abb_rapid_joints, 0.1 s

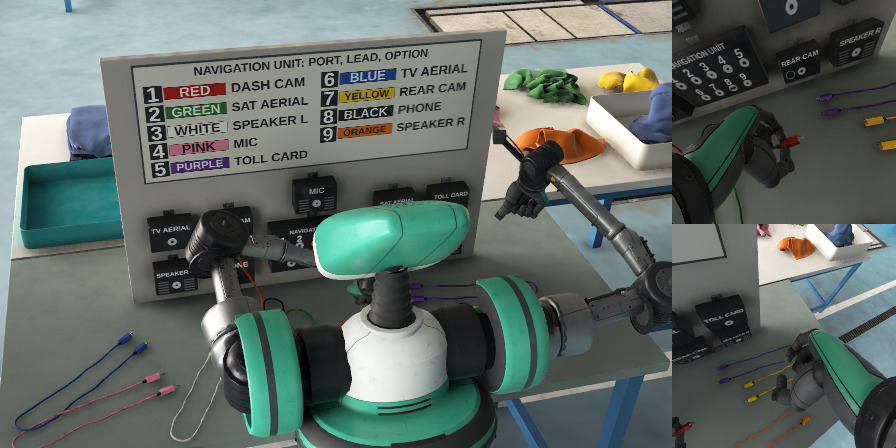R joints 121 91 -86 117 -97 91 -97, 458 -388 264, 11 40 -91, 62 -74 -26, 12, tips 17 28 106, 18 66 107, 6 43 75, -10 40 66, -21 39 60. L joints 112 8 -113 108 -127 65 -51, 456 -132 62, 1 -33 -94, -99 -14 3, 1, tips 18 -35 106, 19 -57 107, 7 -44 62, -10 -42 56, -22 -42 51. Torso joints 205. Base. Camera -889 367 1272, 79 -23 -57, -25 -97 3
T_ROB_R: MoveAbsJ [121.4,90.7,-86.3,116.6,-97.3,90.9,-96.9], vmax, fine, tool0;
T_ROB_R: g_MoveTo 11.6;
T_ROB_R: Set_thumb [17.1,28.2,106.2];
T_ROB_R: Set_index [17.5,66.1,107.4];
T_ROB_R: Set_middle [6.4,43.5,74.5];
T_ROB_R: Set_ring [-9.6,40.0,65.7];
T_ROB_R: Set_little [-21.4,39.0,60.1];
T_ROB_L: MoveAbsJ [112.2,8.3,-112.7,107.5,-127.2,65.1,-51.3], vmax, fine, tool0;
T_ROB_L: g_MoveTo 1.2;
T_ROB_L: Set_thumb [18.1,-34.7,105.7];
T_ROB_L: Set_index [19.4,-57.4,107.1];
T_ROB_L: Set_middle [6.7,-44.5,62.4];
T_ROB_L: Set_ring [-10.2,-41.8,56.1];
T_ROB_L: Set_little [-21.8,-41.5,50.8];
Set_torso [205.4];
Set_base [0.0,0.0,0.0];

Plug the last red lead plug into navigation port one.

T_ROB_R: MoveAbsJ [121.4,90.7,-86.3,116.6,-97.3,90.9,-96.8], vmax, fine, tool0;
T_ROB_R: g_MoveTo 12.1;
T_ROB_R: Set_thumb [17.1,27.3,106.4];
T_ROB_R: Set_index [17.3,66.2,106.9];
T_ROB_R: Set_middle [6.2,43.3,75.0];
T_ROB_R: Set_ring [-9.7,40.7,65.2];
T_ROB_R: Set_little [-21.3,39.0,60.2];
T_ROB_L: MoveAbsJ [113.3,11.3,-110.2,108.8,-120.5,72.4,-45.3], vmax, fine, tool0;
T_ROB_L: g_MoveTo 0.0;
T_ROB_L: Set_thumb [20.1,-48.7,97.1];
T_ROB_L: Set_index [21.3,-44.3,99.6];
T_ROB_L: Set_middle [6.7,-44.3,62.6];
T_ROB_L: Set_ring [-10.2,-43.3,55.3];
T_ROB_L: Set_little [-21.5,-41.9,50.4];
Set_base [0.1,0.0,0.0];
